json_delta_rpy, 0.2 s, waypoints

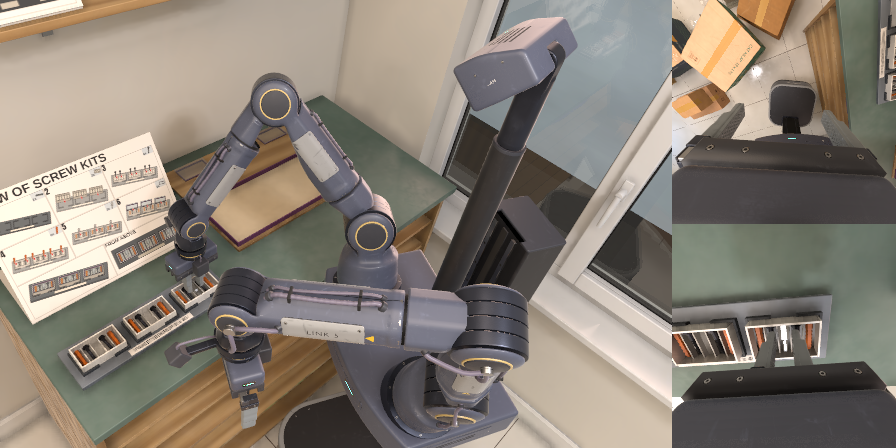R 435 -309 47, 0 0 -100, -90 -43 0, 21. L 430 118 318, 0 0 -100, 0 -100 0, 110. Base. Camera 535 535 1135, -33 -62 -71, -93 34 13

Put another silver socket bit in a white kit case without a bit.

{"right": {"position": {"x": -12.9, "y": -5.9, "z": 20.0}, "rotation": {"roll": 0.1, "pitch": 0.2, "yaw": -0.9}}, "left": {"position": {"x": -0.1, "y": 0.2, "z": 0.0}, "rotation": {"roll": 0.0, "pitch": -0.1, "yaw": 0.0}}, "base": {"forward": -0.1, "left": -0.2, "turn_left": 0.1}}
